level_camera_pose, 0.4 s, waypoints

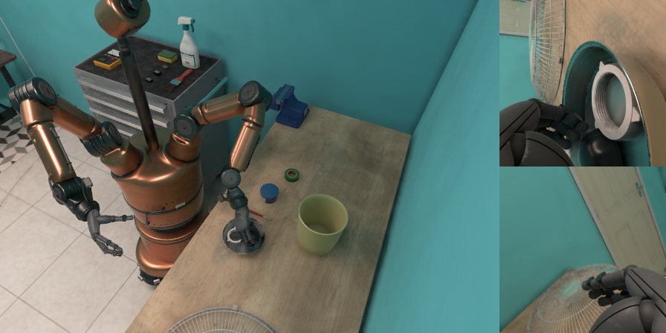R -342 792 481, 97 24 -6, -8 7 -99, 81, tips 13 -10 103, 18 89 104, 3 90 105, -11 90 102. L 9 1021 614, 52 85 -10, 15 3 99, 61, tips 12 -2 105, 18 -76 106, 3 -76 106, -10 -75 102. Camera 1054, 0 73 68, 100 0 0
R415698370597524494492507401081t500500500i500500500m500500500r500500500 L502755404552585490515503599061t500500500i500500500m500500500r500500500

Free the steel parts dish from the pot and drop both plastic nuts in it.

L502746404552585490515502599061m500499500r500497500
